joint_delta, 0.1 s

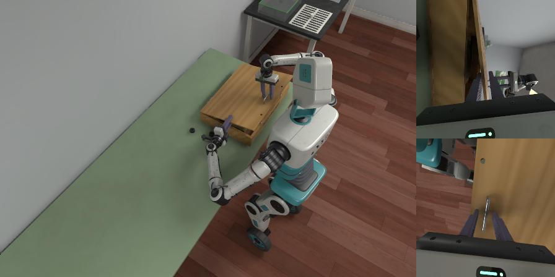R joints 96 51 -87 106 -75 105 -42, 391 -242 184, -20 -4 -98, 96 17 -21, 41. L joints 26 47 -50 102 -36 33 7, 461 20 139, 27 -96 -2, 24 4 97, 20. Torso joints 354. Base. Camera -254 994 1621, 39 -43 -81, -73 -68 0

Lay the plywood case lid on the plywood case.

R500501500501500500501460 L500501500502501499502498 B500500500
